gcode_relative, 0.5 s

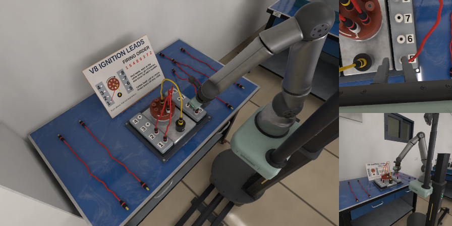R 362 220 966, 38 -11 -92, -1 -99 11, 24. Base. Camera 12 725 1768, 41 -39 -82, -69 -72 0

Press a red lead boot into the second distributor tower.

G91 G1 X29.3 Y-3.7 Z12.5 A-3.1 B7.7 C19.1 S24.3
